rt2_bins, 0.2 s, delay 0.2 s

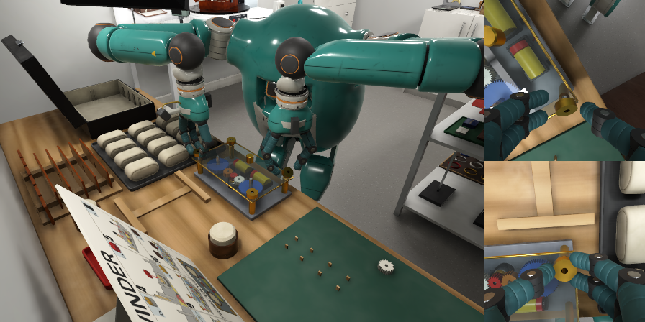R 428 -113 882, -1 1 -100, -40 -92 0, 13, tips 0 -17 145, 12 13 146, -12 12 146. L 404 106 890, -1 1 -100, -54 84 1, 32, tips 0 25 145, 12 -24 147, -12 -24 147. Base. Camera 953 273 1291, -73 -37 -57, -45 89 -1

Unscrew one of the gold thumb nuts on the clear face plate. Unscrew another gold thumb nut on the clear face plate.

0 128 128 128 128 128 128 254 128 128 128 128 128 128 128 128 128 128 128 128 128 128 126 215 128 129 128 128 131 128 128 130 128 128 128 128
